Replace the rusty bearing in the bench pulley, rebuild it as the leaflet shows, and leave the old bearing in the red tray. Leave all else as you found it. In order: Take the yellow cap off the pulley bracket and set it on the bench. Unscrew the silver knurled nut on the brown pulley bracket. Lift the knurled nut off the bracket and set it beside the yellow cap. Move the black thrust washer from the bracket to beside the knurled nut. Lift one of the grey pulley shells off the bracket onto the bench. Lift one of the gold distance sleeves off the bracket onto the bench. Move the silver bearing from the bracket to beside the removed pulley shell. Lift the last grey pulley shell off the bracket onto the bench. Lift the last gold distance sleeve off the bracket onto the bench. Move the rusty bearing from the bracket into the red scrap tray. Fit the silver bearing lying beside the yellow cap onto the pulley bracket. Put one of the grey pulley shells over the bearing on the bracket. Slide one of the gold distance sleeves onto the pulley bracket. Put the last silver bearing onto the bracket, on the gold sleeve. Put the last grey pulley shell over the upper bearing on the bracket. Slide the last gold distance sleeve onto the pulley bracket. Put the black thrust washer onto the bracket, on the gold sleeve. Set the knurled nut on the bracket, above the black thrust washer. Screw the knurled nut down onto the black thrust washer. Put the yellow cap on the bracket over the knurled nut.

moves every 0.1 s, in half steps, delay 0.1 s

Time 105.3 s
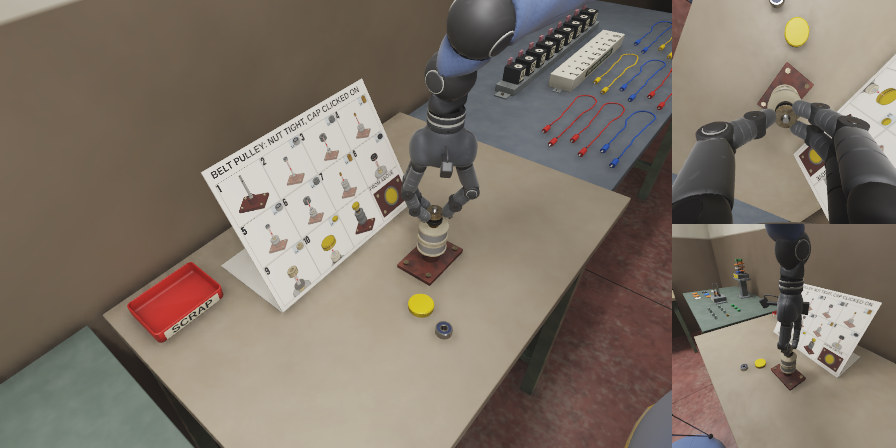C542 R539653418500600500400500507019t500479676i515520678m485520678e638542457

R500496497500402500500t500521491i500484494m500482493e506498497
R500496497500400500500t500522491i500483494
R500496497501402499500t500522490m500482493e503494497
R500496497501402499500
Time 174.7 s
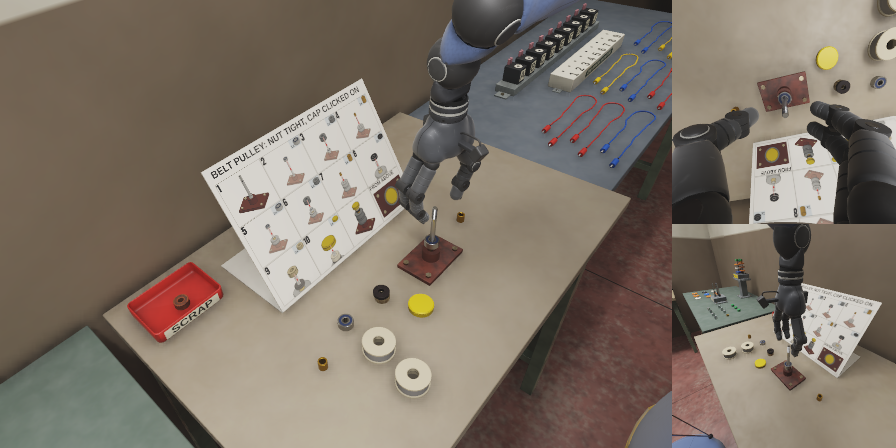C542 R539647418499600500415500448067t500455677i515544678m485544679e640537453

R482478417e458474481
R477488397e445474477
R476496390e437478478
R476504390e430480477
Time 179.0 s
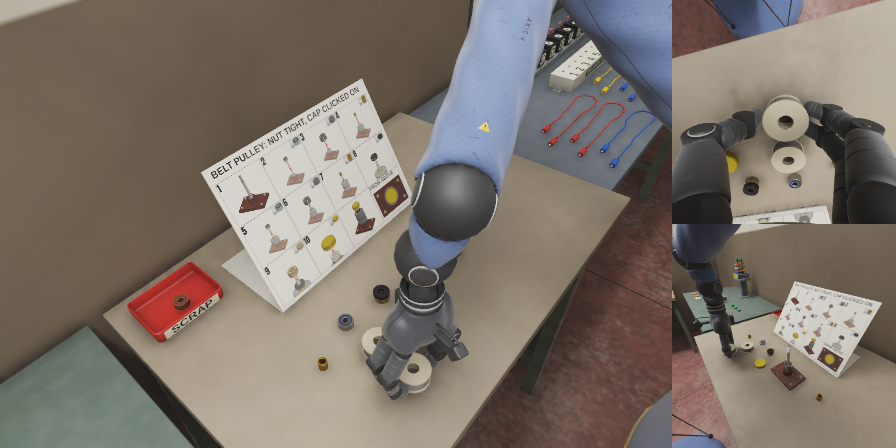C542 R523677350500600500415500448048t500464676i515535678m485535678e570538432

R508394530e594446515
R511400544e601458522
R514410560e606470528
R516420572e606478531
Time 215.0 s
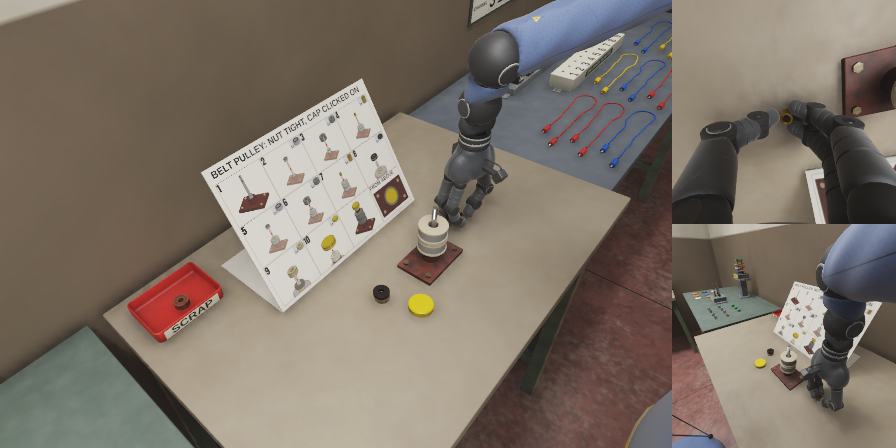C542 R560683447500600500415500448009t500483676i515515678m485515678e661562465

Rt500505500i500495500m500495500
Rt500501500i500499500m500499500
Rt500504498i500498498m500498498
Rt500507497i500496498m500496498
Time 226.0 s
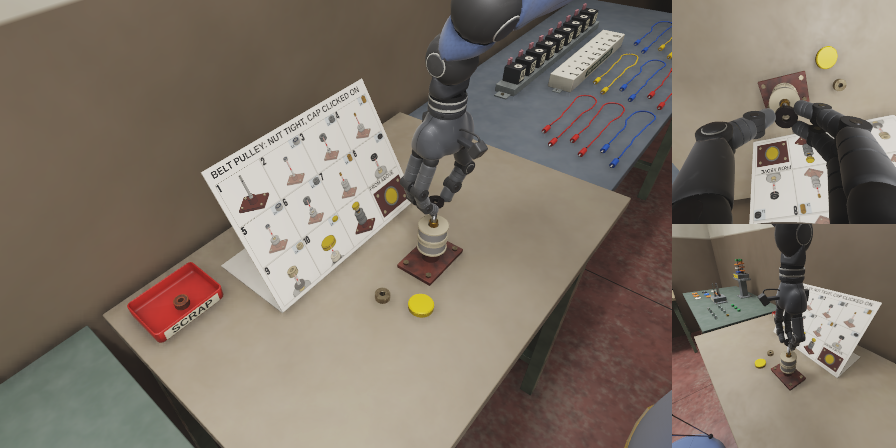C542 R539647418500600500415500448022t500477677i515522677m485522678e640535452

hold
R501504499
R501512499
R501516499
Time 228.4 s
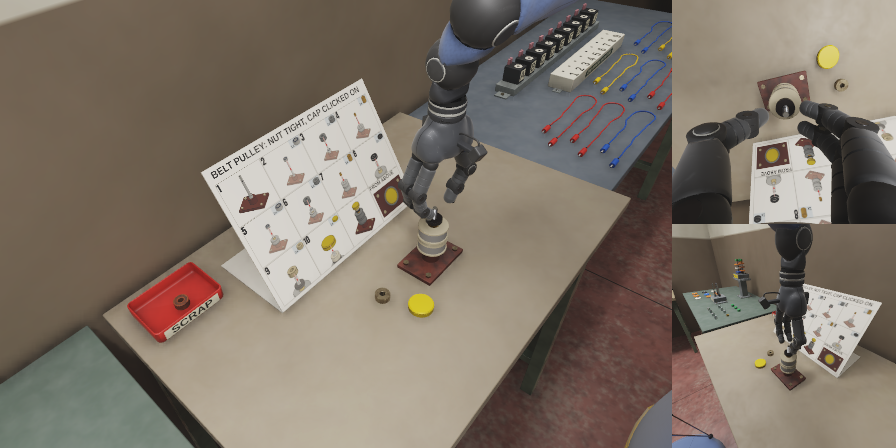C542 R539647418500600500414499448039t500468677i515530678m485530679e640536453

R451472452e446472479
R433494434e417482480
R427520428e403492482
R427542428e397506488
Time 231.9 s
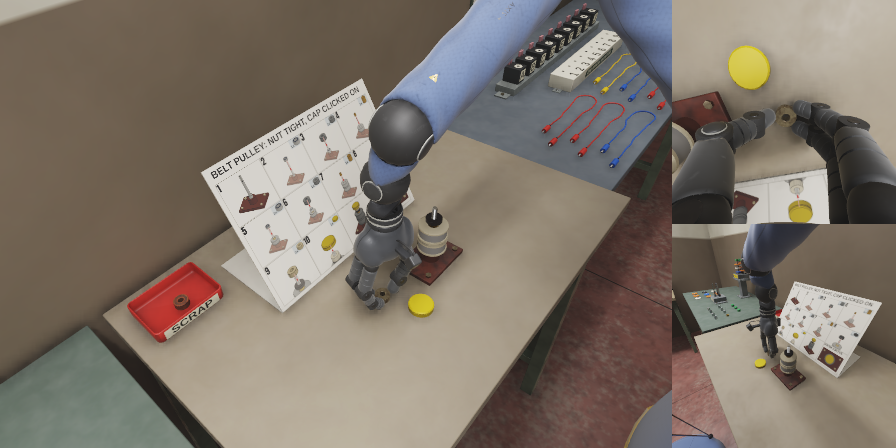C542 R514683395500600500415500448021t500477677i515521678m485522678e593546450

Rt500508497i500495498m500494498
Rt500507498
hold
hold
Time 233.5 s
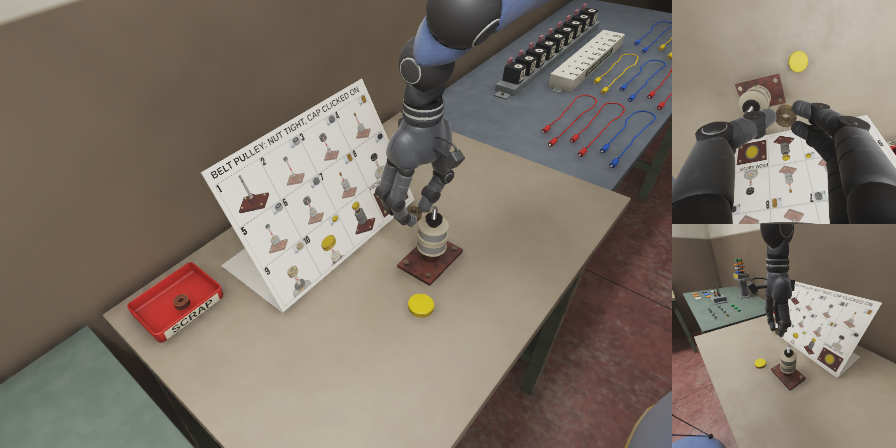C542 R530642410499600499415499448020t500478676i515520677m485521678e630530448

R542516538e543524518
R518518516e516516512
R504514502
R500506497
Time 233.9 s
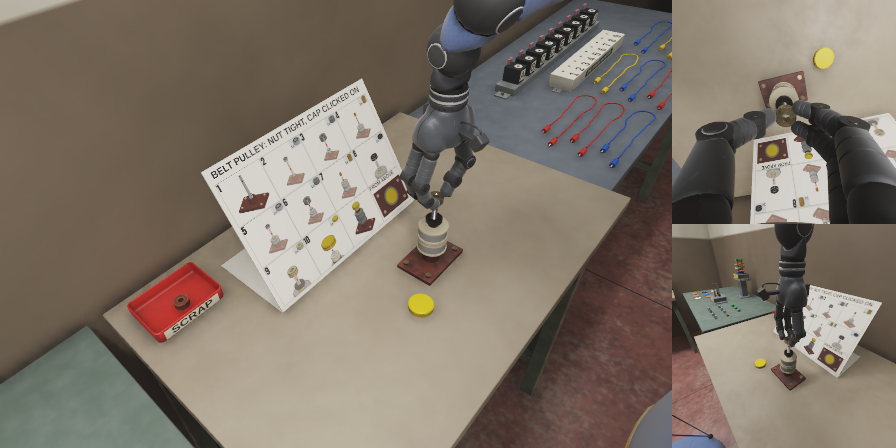C542 R539644418499600499415499448020t500478676i515520677m485521677e641534451

hold
hold
R503506497
R502514496
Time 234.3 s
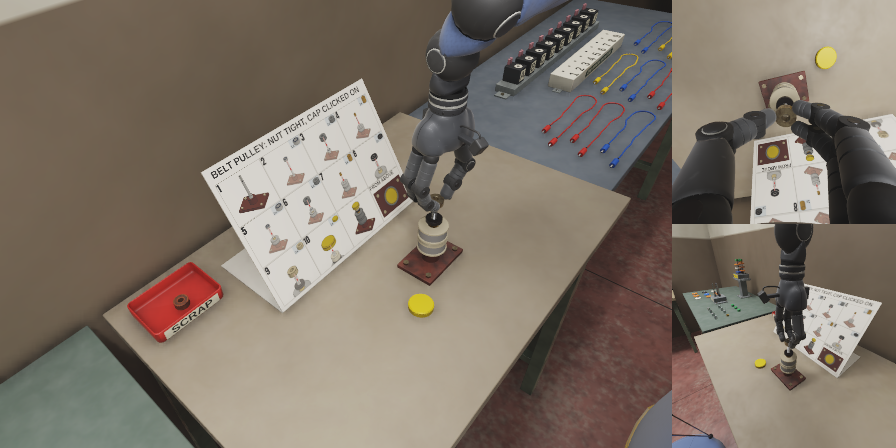C542 R539645418500600500414500448020t500478676i515520677m485521678e641534452

R500518497
R500520497
R500520497
R500516497
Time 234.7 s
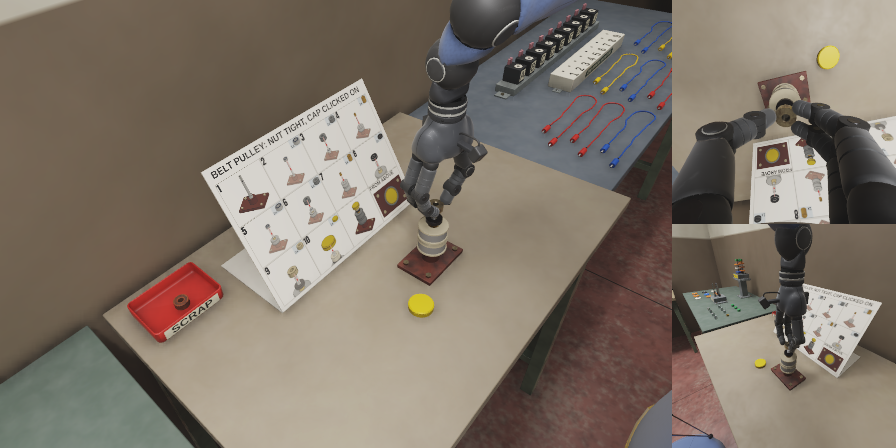C542 R540649418500600500415500448020t500478676i515520677m485521678e640536453

R500508497
R502502496500504500500
R502498496500524500500e501504501
R502498496500548500500
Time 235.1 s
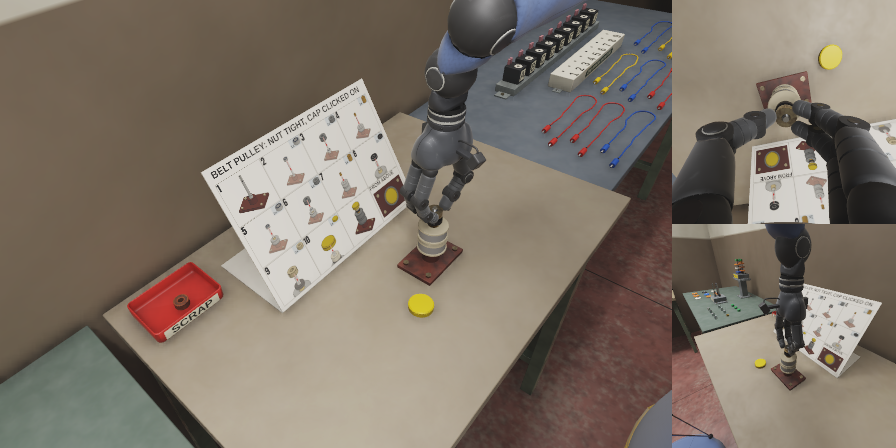C542 R539652418500600500414500449020t500478676i515520678m485521678e639537454

R502498496500572500500e503510506
R502500496500588500500
R502500496500588500500t500504499i500498500m500497500e501512507
R500500497499576501500t500499500i500499500m500499500
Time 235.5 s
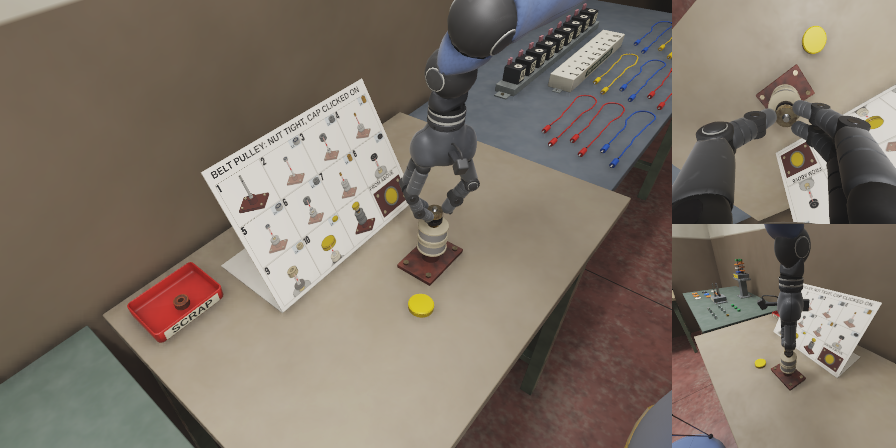C542 R540652418500600500400500494020t500479676i515520678m485522678e638538454

R500498497t500498500i500501500m500501500
R500500497500488500500t500497500i500503500m500502500
R501500499501444499500t500496500i500504500m500504500e500494497
R500498500501416499500
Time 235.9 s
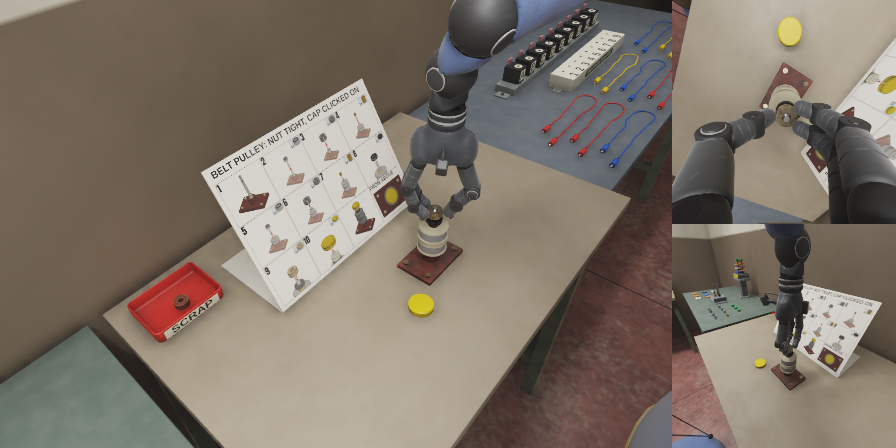C542 R540652418500600500402500522024t500477676i515522678m485523678e639539455

R499496499501404501500e504494496
R500498497500400500500t500499500m500500499
R501496499501402499500t500499500i500501500m500500499e503496497
R499496499501400499500m500501500e502494496
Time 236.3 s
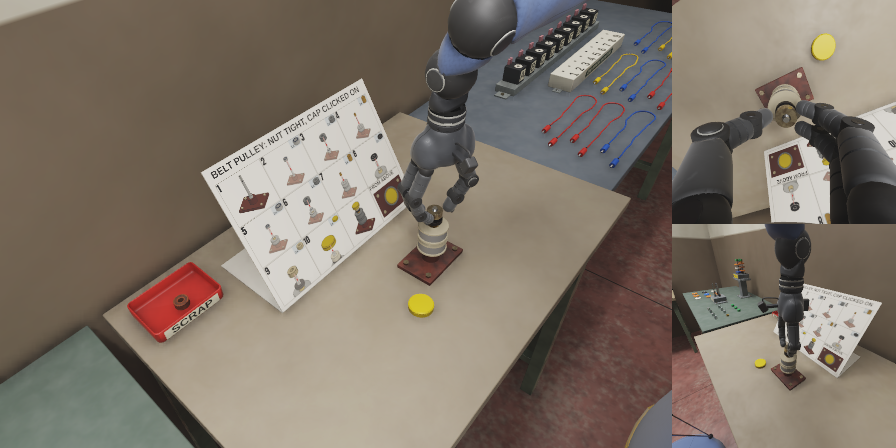C542 R540653418500600500409500458030t500474676i515525678m485526678e639537454

R497496497500402500500t500499500m500501501
R497498497500402500500e503494497
R499498499501402501500
R499498499503402500500e502492496
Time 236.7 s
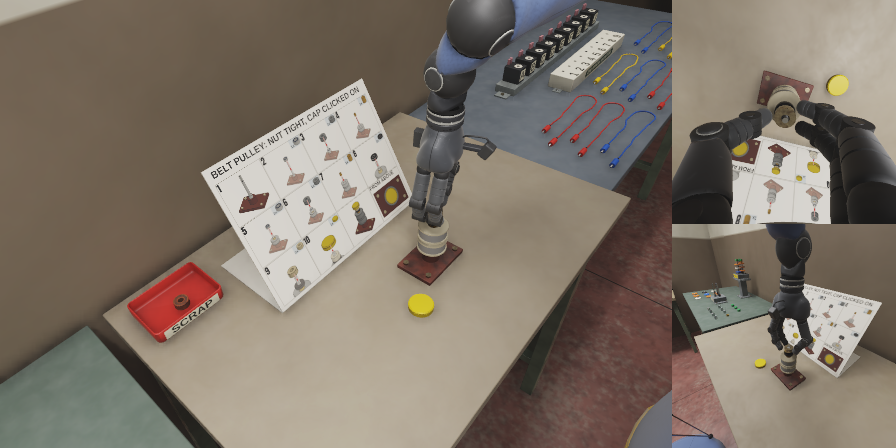C542 R539652418500600499459499409031t500473676i515526678m485527678e639536453

R500498497501402499500
R499498496501400499500e499494496
R499498496500402500500
R499498496500402500500e500492494
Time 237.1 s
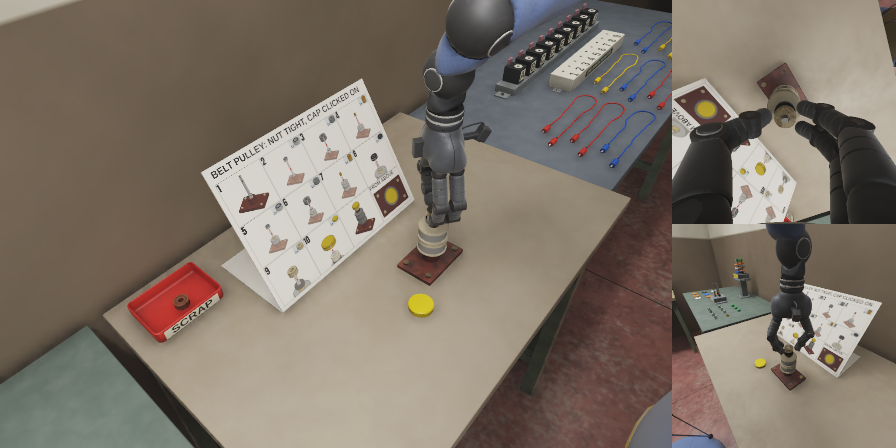C542 R539653419500600500529500404031t500472676i515526678m485527678e638534451

R499496496503402500500
R499496496503400500500e500490494
R499498496500400500500
R500498497500402500500e503494494
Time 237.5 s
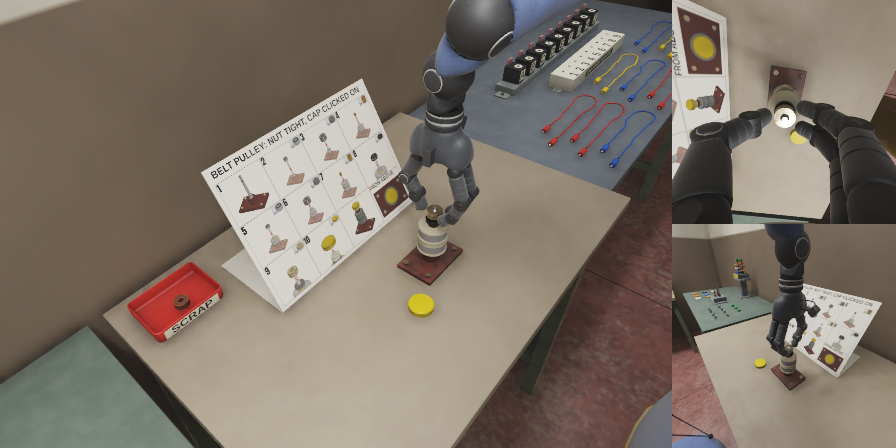C542 R539653418500600500585500447031t500472676i515526678m485527678e638531450

R500498497500402500500
R500496494501402499500e500492494
R500498494501402499500
R500498494501402501500e505492493
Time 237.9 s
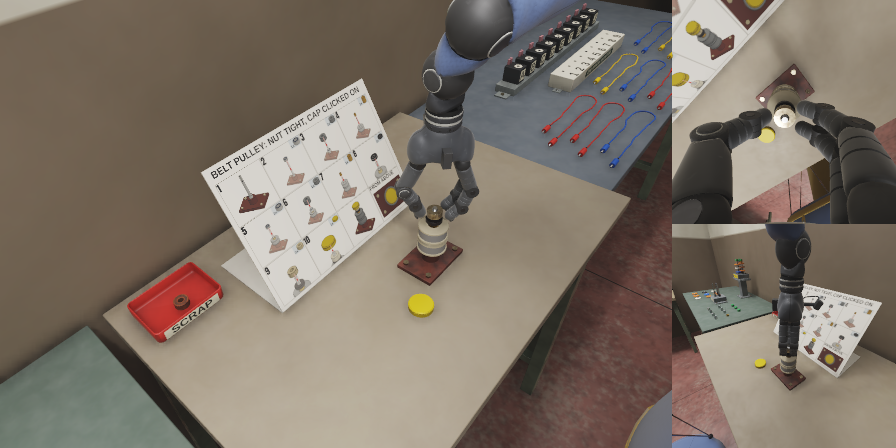C542 R539653418500600500599500516031t500472676i515526678m485527678e637529448

R502498496500402500500
R503496497501402499500
R502498496501402499500e503494497
R502498496500402500500
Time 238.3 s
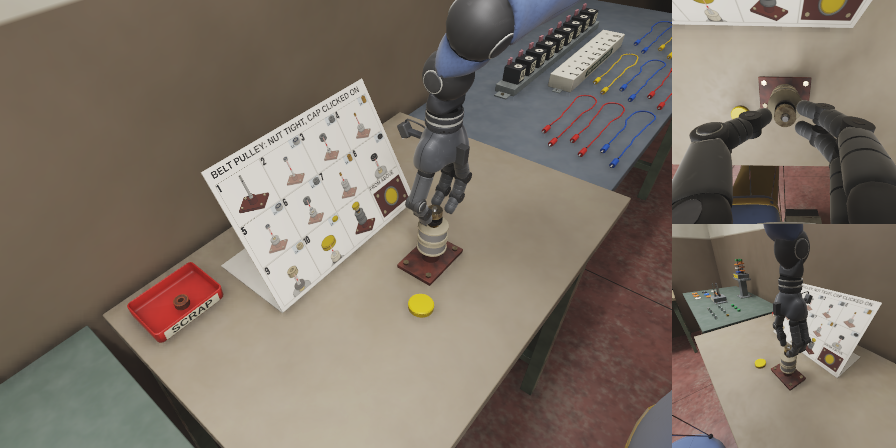C542 R539653418500600500564500577031t500472676i515526678m485527678e637527447

R502498496500402500500e506492495
R503496497500404500500t500504500i500496500m500495500
R503496497500416500500t500505500i500495500m500494500e506526522
R500498497500434500500i500495500e505560544
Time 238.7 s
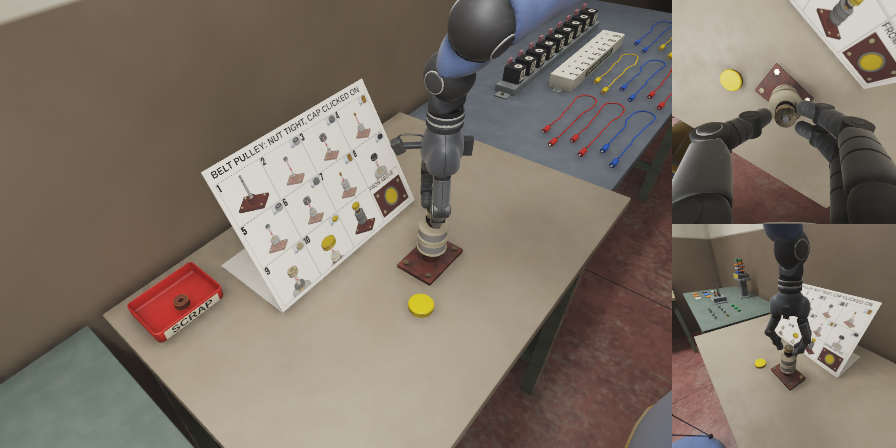C542 R539653417500600500498500600030t500473676i515525678m485526678e638525445

R500500500500464500500t500505500i500499500m500494500e502552538
Rt500505500i500501500m500499500
R500496494503498500500t500503499i500498499m500498499
Rt500506497i500495498m500497498
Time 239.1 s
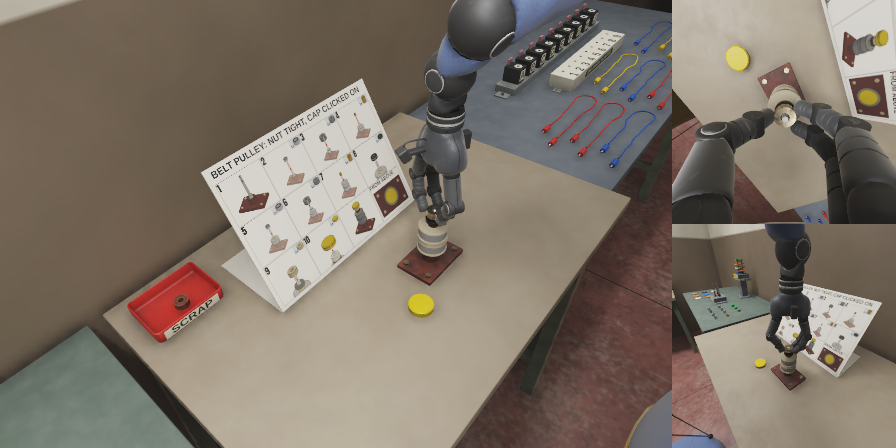C542 R539653418500600499468501595022t500477677i515523678m485520679e638533451

R500498497500500500500t500506497i500494498m500494498
Rt500504498i500495499m500495498
R500496497500504500500t500506498i500495499m500494498
R500496497500526500500t500510497i500492498m500492497
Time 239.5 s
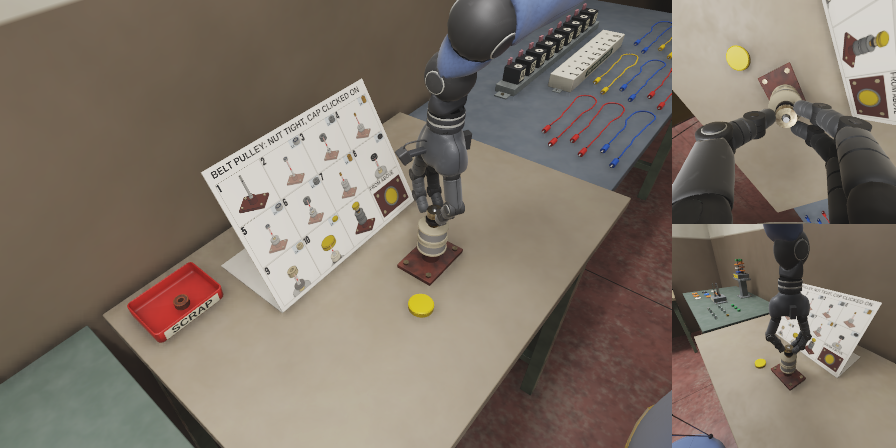C542 R539653418500600500468500595021t500478676i515522678m485520678e638533451

R500496497500550500500t500511496m500491497
R500496497500574500500t500511496i500492498e501510507
R497496497500590500500t500512496i500491498m500491497
R497496497500598500500t500513495i500491497m500490497e500512508
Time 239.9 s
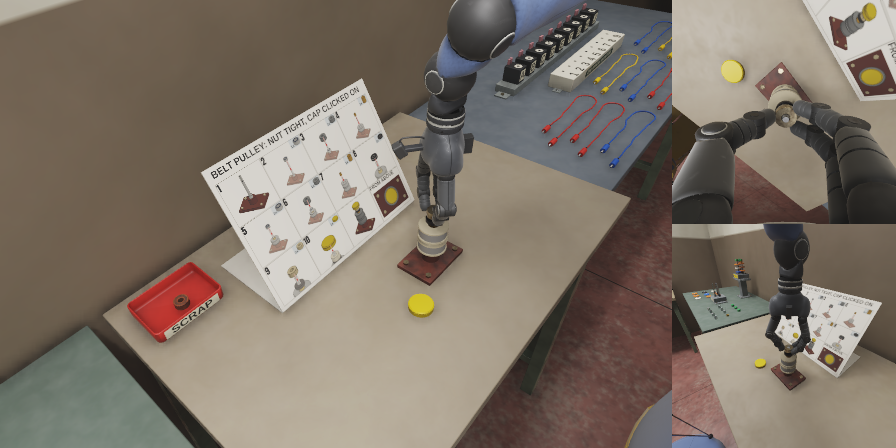C542 R539653417500600500499500600020t500478676i515521678m485519678e638534451

R499496499500598500500t500515494i500490496m500489496
R499496499500598500500i500490496e502512509
R499496499500598500500
R500496500500598500500e504510507
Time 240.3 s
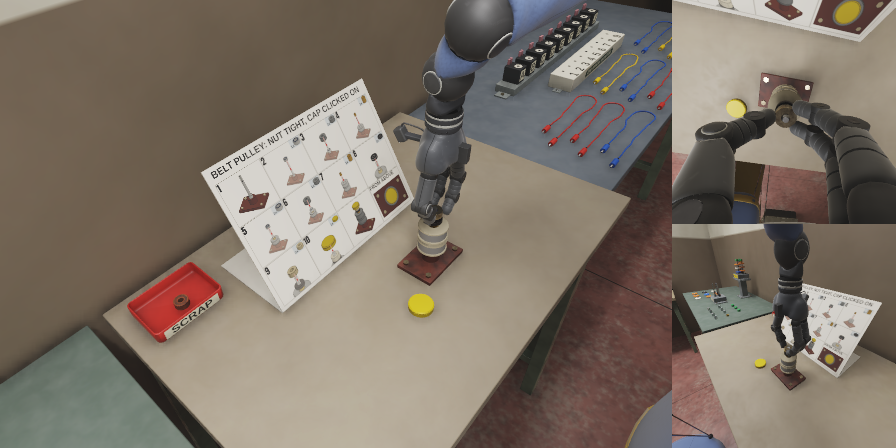C542 R539653418500600500565500576019t500478676i515520678m485519678e637536453

R500496500500598503500
R501496499501598501500e505512509
R501496499500598500500
R500496500500598500500e504510507
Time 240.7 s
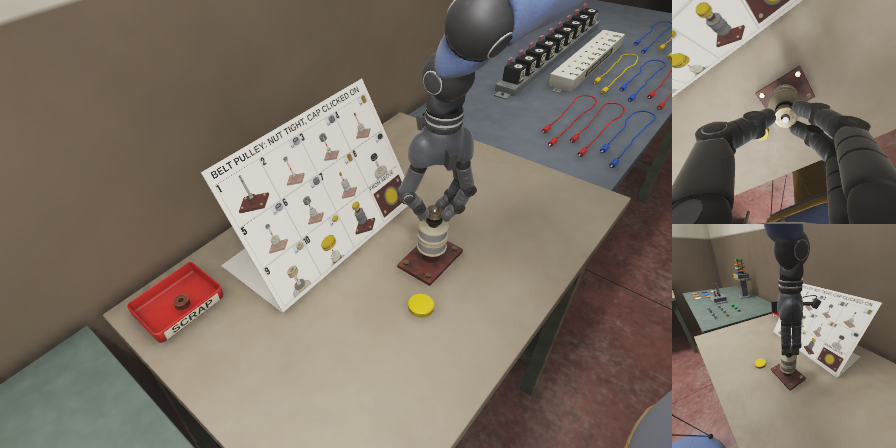C542 R538653418500600500599500515019t500478676i515520677m485519678e637538454

R503496500499600501500
R503496500500600500500e507510507
R503496500500600500500
R504496499500598500500e504510507
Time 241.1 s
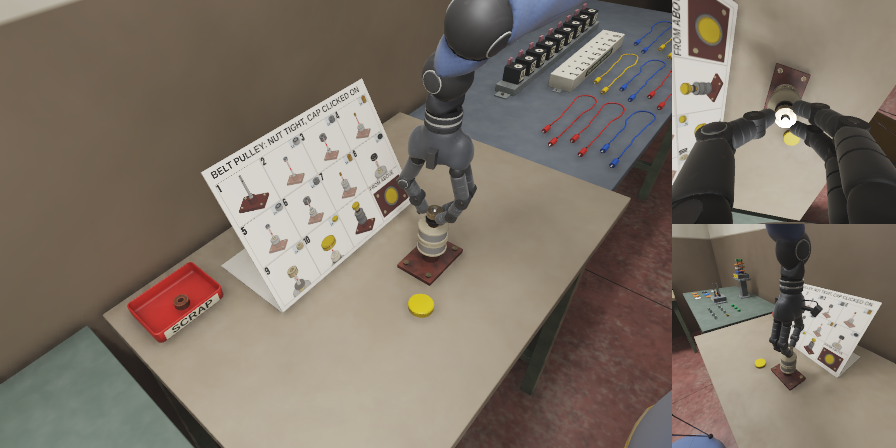C542 R538653418500600500584500446019t500478676i515520677m485519678e638540455

R504496499500598500500
R504496499500598500500e504510507
R504496499500598500500
R504496496500598500500e505510506
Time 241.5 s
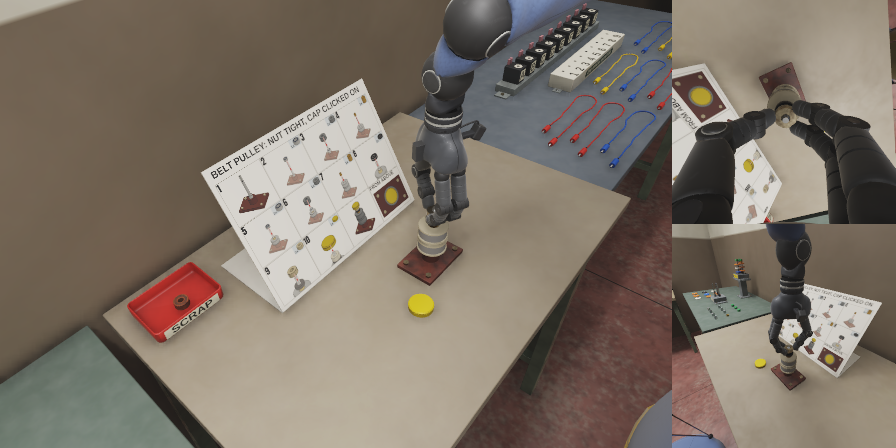C542 R539653419500600500528500404019t500478676i515520677m485519678e638541456

R504496496500598500500
R504496496500598500500e505510506
R504496496500598500500
R504496496500598500500e505508506
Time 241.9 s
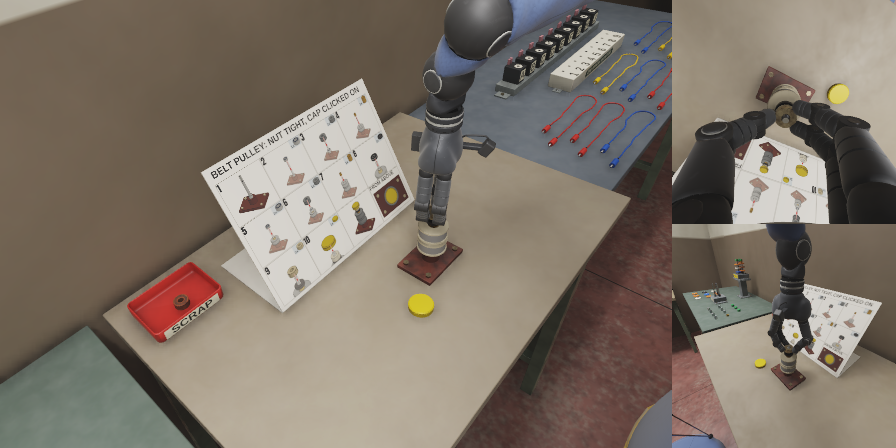C542 R539653419500600500450500413019t500478676i515520677m485519678e638543458

R503496494500598500500
R503496494500600500500e504512507
R503496494499600501500
R502496493499598501500e505510506
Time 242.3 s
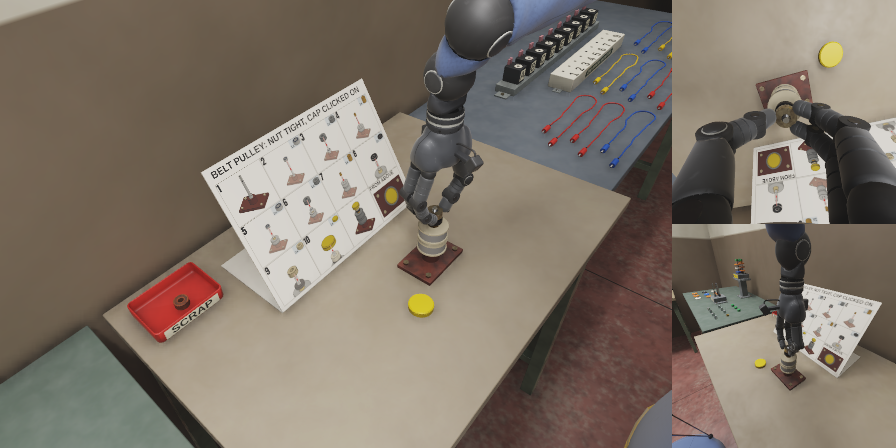C542 R539653419500600500409500459019t500479676i515520677m485519678e638545458

R502496493500590500500t500508497i500495498m500494498e503488494
R502496493500576500500t500499500i500499500m500499500e502472485
Rt500498500i500501500m500501500
R500496497500486500500t500497500i500502500m500502500
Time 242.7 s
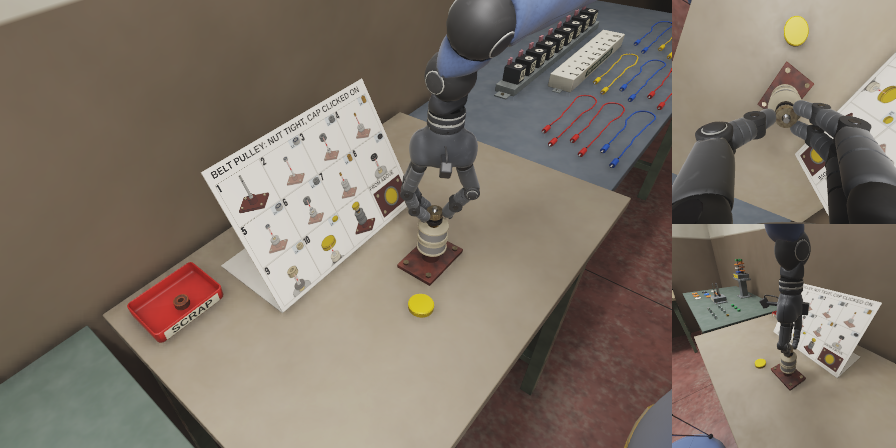C542 R540653418500600500403500523020t500478676i515521678m485520678e638542457

R501498499500442500500t500496500i500504500m500503500e504500499
R501498499500416500500t500497500
R500498497501406499500m500502500e503496497
R499498499501400499500i500500499
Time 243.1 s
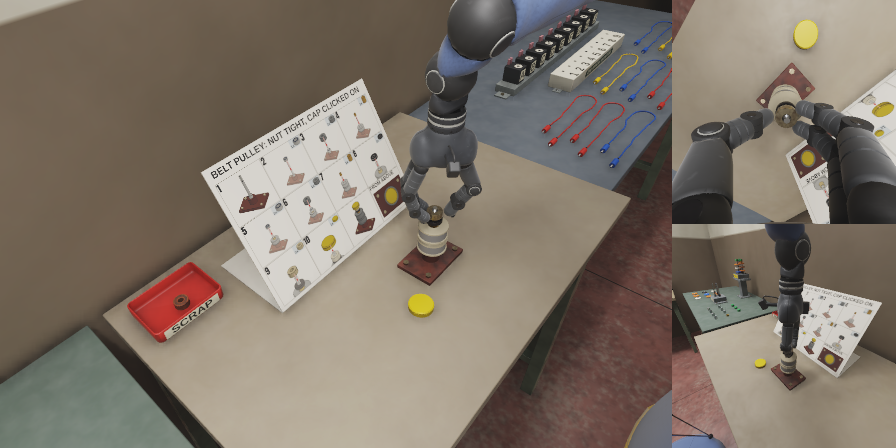C542 R540653418500600500400500493028t500474676i515525678m485524678e639541456

R499496499501402499500i500499500e503494497
R499496499500400500500m500501500
R499496499501402501500t500499500i500501500e504494496
R499498499501402501500i500501500m500502500
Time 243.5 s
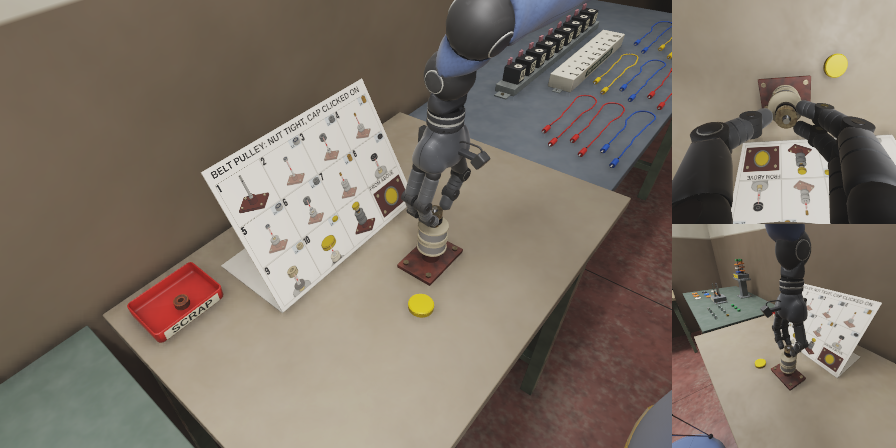C542 R539653418500600500430500429029t500474676i515525678m485524678e638539455

R499496499501402499500e500494497
R500498497501402499500
R497498497501402499500
R499498496500404500500
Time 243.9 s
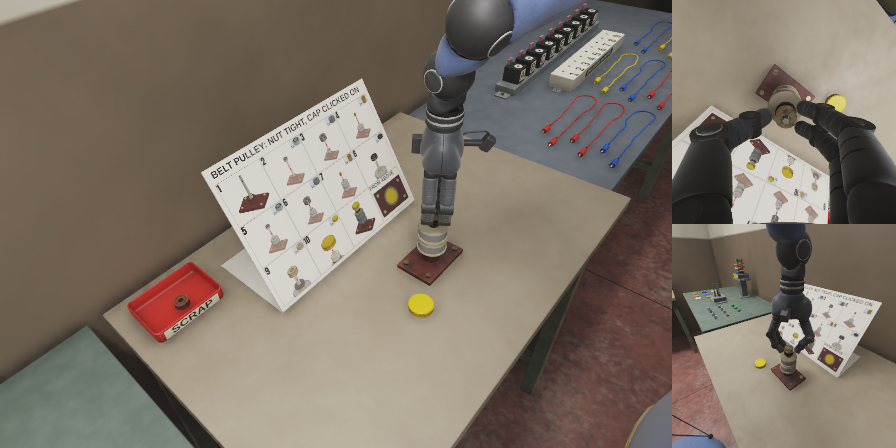C542 R539653419500600500494500400031t500473676i515526678m485526678e638537454

R499496496500406500500
R499496496501404499500
R499498496503402500500e500496497
R499498496501402501500
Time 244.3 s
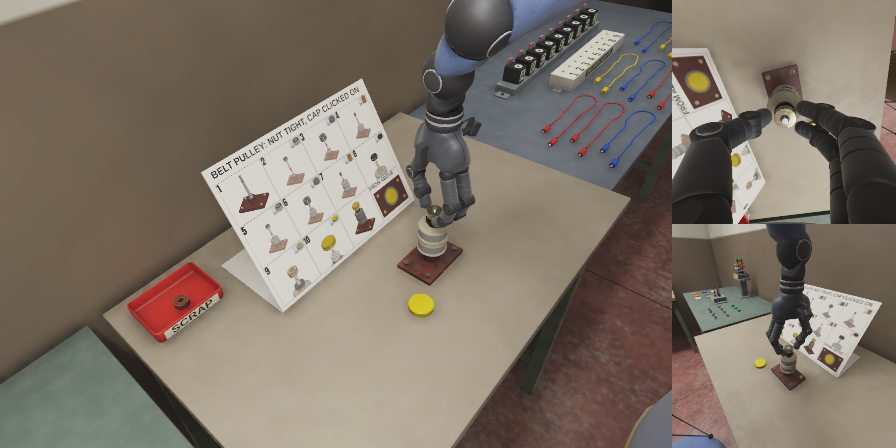C542 R539653418500600500560500420031t500473676i515526678m485526678e637538454

R502496496500402500500e504494496
R502496496501402499500
R499498496501402499500e500492494
R499498496500400500500
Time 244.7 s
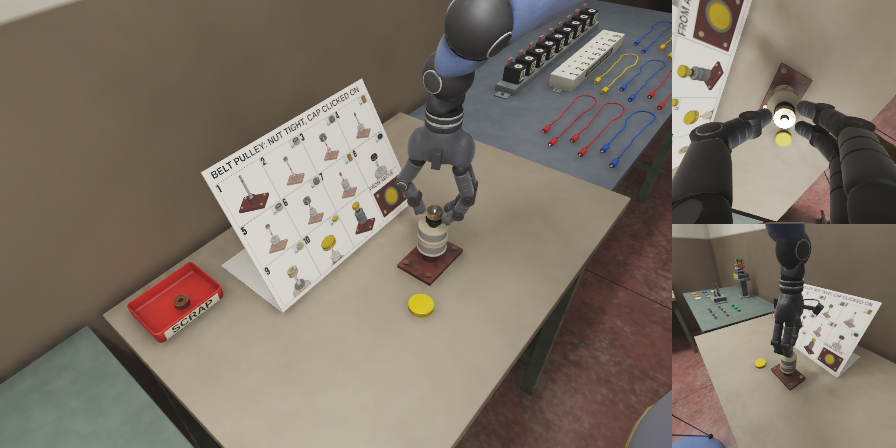C542 R539653418500600500598500478031t500473676i515526678m485526678e637535453

R500496494500400500500e504494496
R503496494500402500500
R502498496503402500500e502492496
R502498496503402500500
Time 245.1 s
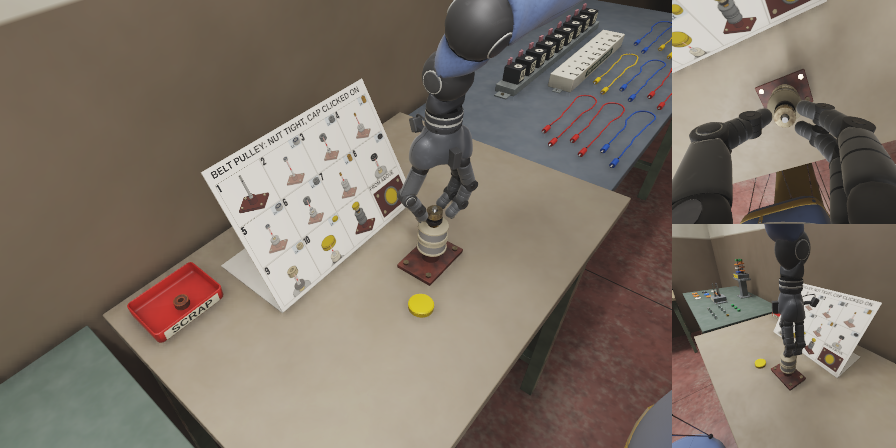C542 R539653418500600500588500548031t500473676i515526678m485526678e638534451

R502496496501402499500e503492494
R502496496500402500500
R500496497500402500500e506494495
R503498497500404500500t500502501i500498501m500496500
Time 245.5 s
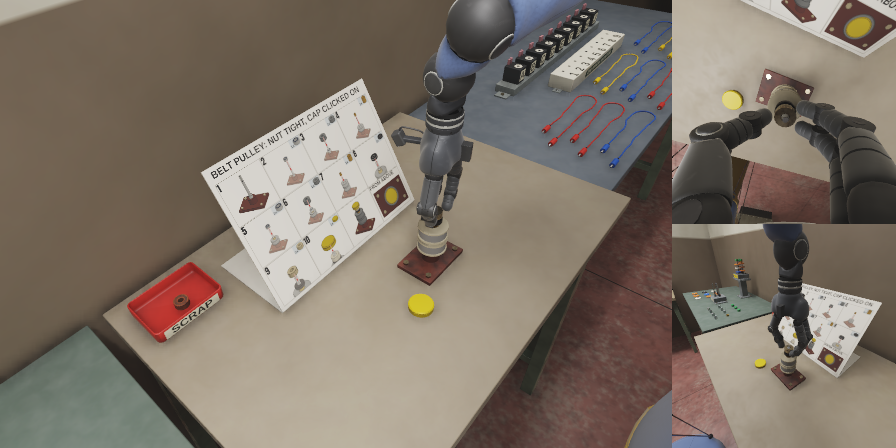C542 R539653417500600500535500594031t500473676i515526678m485526678e638532450

R503498497501416499500t500509501i500496501m500495500e502522517
R501498499501432499500t500504500m500495500
R500498497500458500500t500506500i500494500m500494500
R500496497t500501500i500499500m500495500
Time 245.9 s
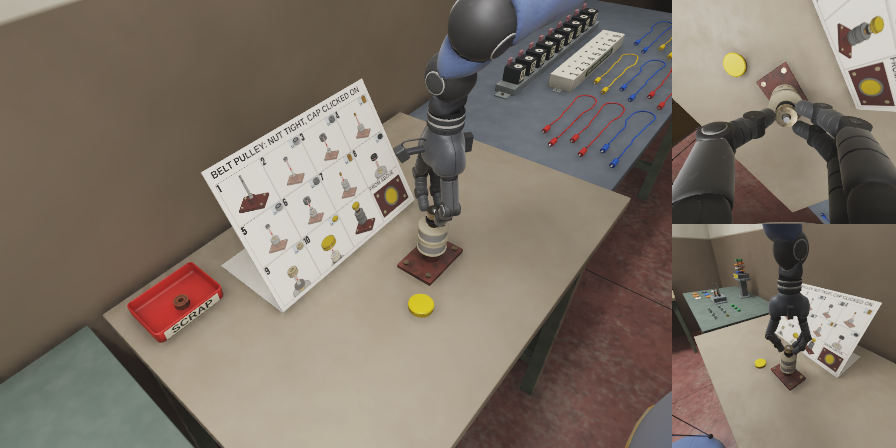C542 R539653418500600500474500597023t500477677i515523679m485522678e638533451

Rt500507498i500496498m500497499
Rt500512495i500491496m500493496
R500498497500504500500t500513495m500492497
R500496497500522500500
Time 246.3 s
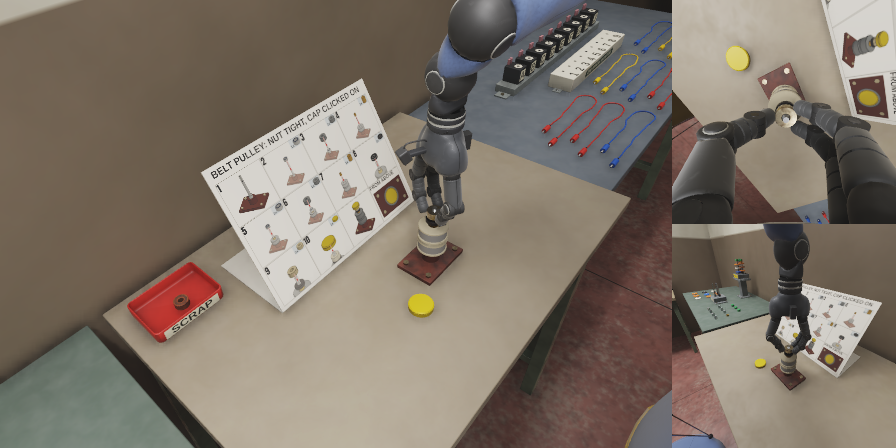C542 R539653417500600500468500595020t500478677i515521678m485520678e638533451

R500496497500546500500i500491497
R500496497500572500500t500512495m500492497
R497496497500590500500t500514495i500490497m500491497e500512508
R499496499500598500500t500516494i500489496m500490496
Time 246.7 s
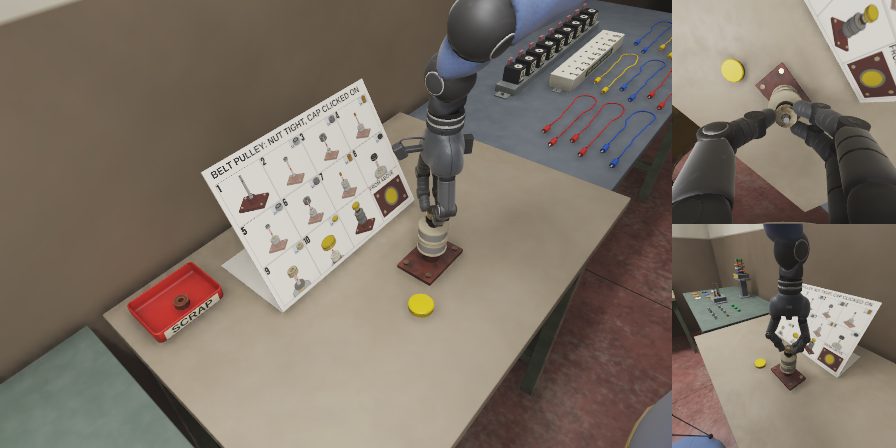C542 R539653417500600500497500600019t500479677i515521678m485520678e638535452

R499496499500600500500i500488496m500489496e501512507
R499496499500600500500
R500496500500600500500e502512509
R500496500499600501500
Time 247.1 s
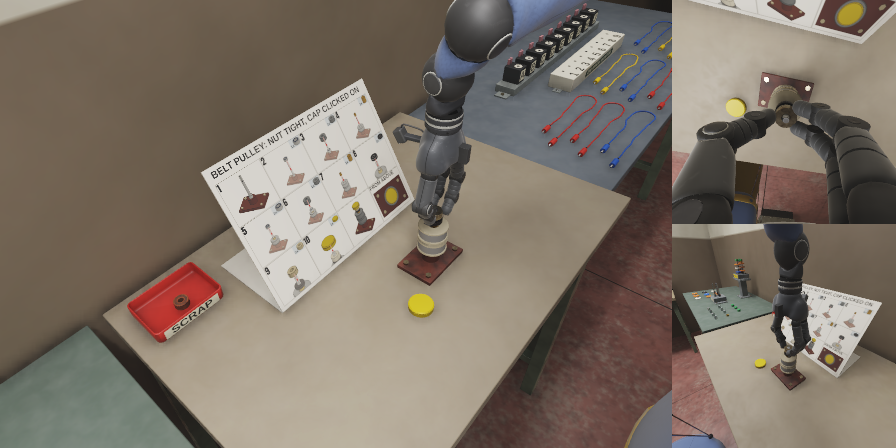C542 R539653417500600500563500577019t500479677i515520678m485519678e637537453

R501496499501600501500e505512509
R501496499500598500500
R501496499500598500500e503508506
R503496500500598500500
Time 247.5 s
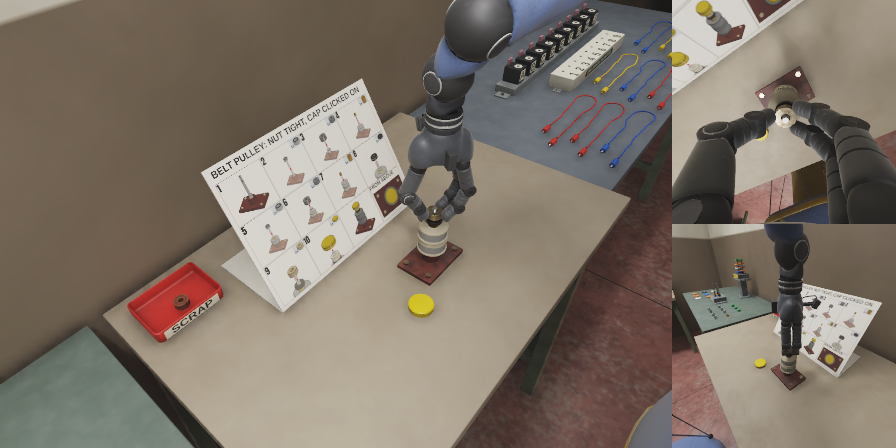C542 R538653418500600500599500516019t500478677i515520678m485519678e637539455

R503496500500598500500e504510507
R503498500500598500500
R504496499500598500500e504512507
R504496499500598500500
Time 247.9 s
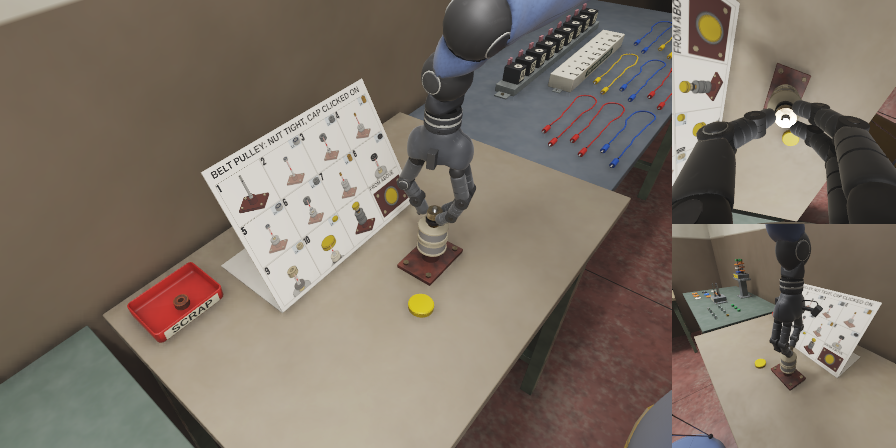C542 R538653418500600500585500448019t500478677i515520678m485519678e637541456

R504496499500598500500e504512507
R504496499500600500500
R504498496500600500500e505508506
R504498496500600500500
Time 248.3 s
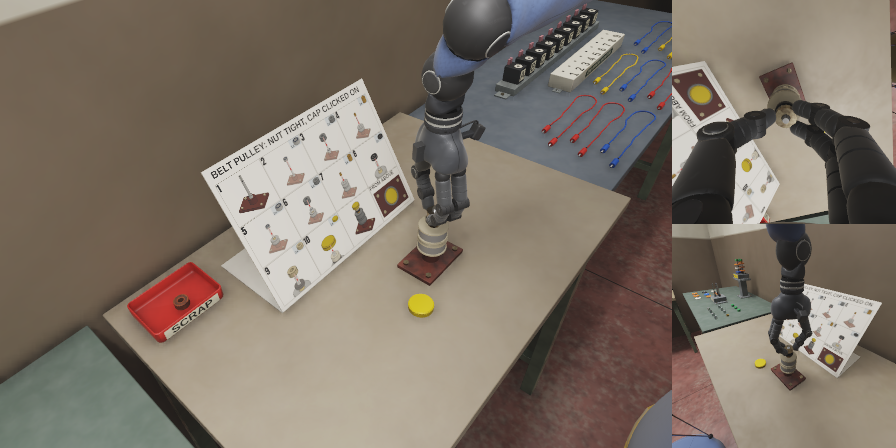C542 R539653419500600500530500405019t500478677i515520678m485519678e637543457

R504496496500598500500
R504498496499598501500e507512507
R504498496499598501500
R503496494500600500500
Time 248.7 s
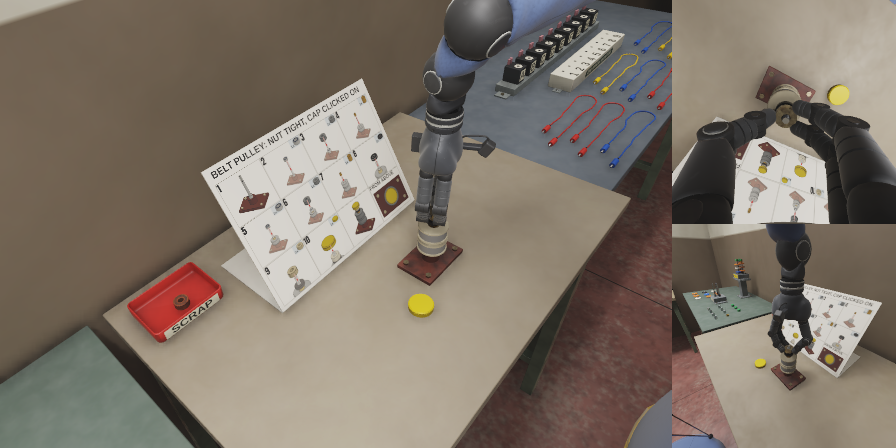C542 R539653419500600500452500412019t500479677i515520678m485519678e638544458

R503498494500598500500e503512506
R503498494500598500500
R503496494499598501500e504510504
R502498493499598501500
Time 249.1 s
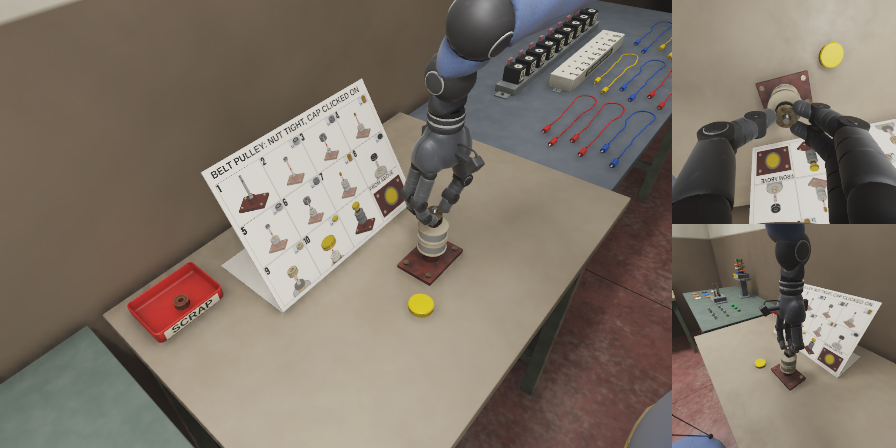C542 R539654418500600500409500458019t500479677i515520678m485520678e638546459

R502498493500592500500t500509497i500494498m500494498e503494497
R500496494500578500500t500501500i500499500m500499500e504476486
R500496494500544500500t500498500i500501500m500501500
R500498497500492500500t500497500i500502500m500502500
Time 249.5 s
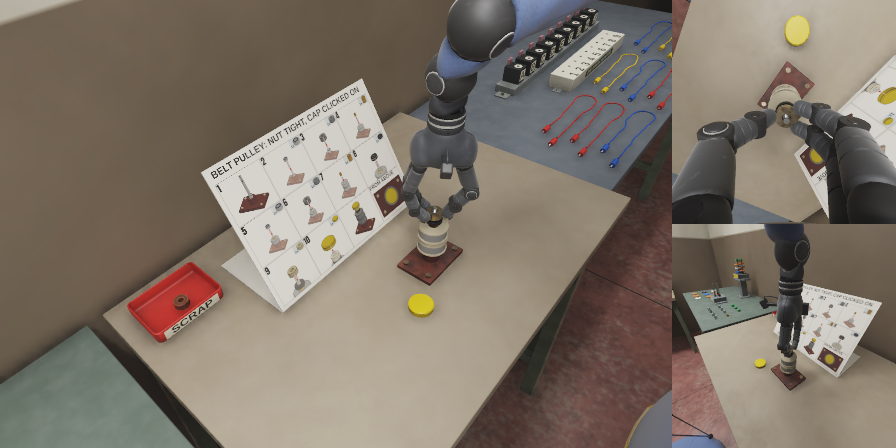C542 R540654418500600500402500521020t500478677i515521678m485520678e638543457

R501498499500448500500t500496500i500503500m500503500e506500500
R501498499500418500500t500495500i500504500m500504500
R500496497500404500500i500505500m500505500e506496497
R499496499501402499500i500502500m500503500
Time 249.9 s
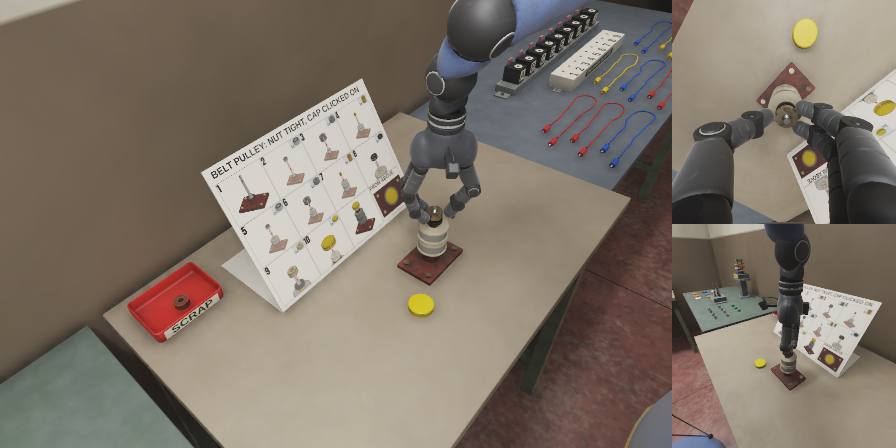C542 R540654418500600500400500494028t500474677i515524678m485524678e638542457

R499496499501402499500m500501500e502494496
R499498499500402500500
R499498499500400500500e506496497
R499498499503402500500
